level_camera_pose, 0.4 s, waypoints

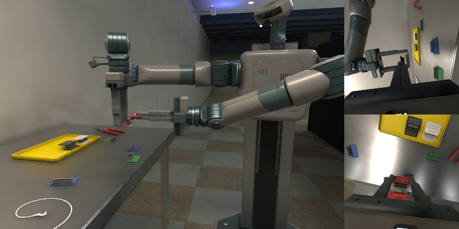R -179 159 814, 0 100 0, 12 0 99, 59. L -110 138 804, -99 0 12, 0 100 0, 1. Camera 274, 0 17 99, 100 0 0
R455540453500600500512500599059 L473535451401500512500600500001

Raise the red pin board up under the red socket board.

R461539453500600500512500599047
